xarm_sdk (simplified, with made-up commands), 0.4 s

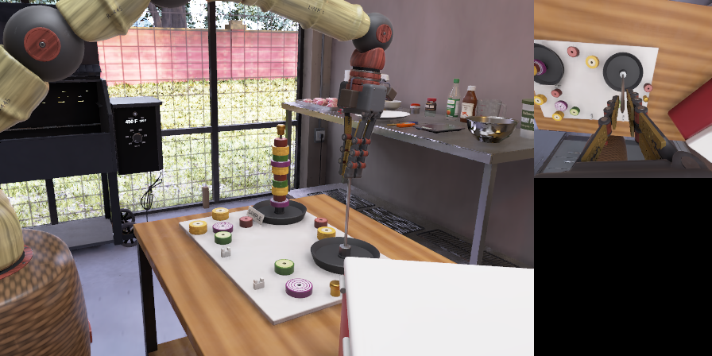R 743 -122 234, -14 0 -99, 8 -100 -1, 15. Camera 117 -834 487, 49 82 -29, 86 -51 1
arm.set_servo_cartesian([743.4, -121.9, 233.5, -179.4, 8.0, 4.9])
arm.set_gripper_position(97)

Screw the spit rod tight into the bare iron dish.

arm.set_servo_cartesian([741.1, -125.7, 233.2, -179.2, 7.4, 35.6])
